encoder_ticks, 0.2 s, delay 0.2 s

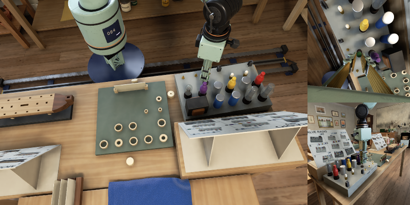R joints -2 40 97 0 44 -23, 834 33 122, -1 0 -100, 44 -90 0, 20. Torso joints 11. Base. Camera 1109 -458 880, -39 27 -88, 68 73 -8
2020,2501,3148,2044,2548,1784,20,11,0,0,2048

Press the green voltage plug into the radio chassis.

2021,2505,3154,2047,2534,1781,0,11,0,0,2048
